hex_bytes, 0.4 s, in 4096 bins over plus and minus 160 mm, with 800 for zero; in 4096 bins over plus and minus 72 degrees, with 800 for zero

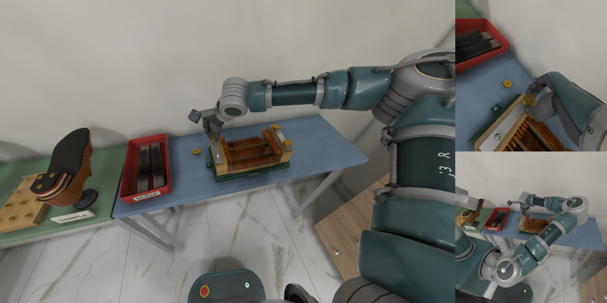R -55 383 415, -1 100 -1, -54 1 84, 20, tips 12 30 124, 24 65 125, 6 65 124, -10 42 56, -22 42 51. Base. Camera 1300, 0 75 66, 100 0 0

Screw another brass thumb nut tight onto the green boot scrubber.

8028107F77FF808CC6F258267FC7FB8008008007F67F47F97F48097F9800800800800802802
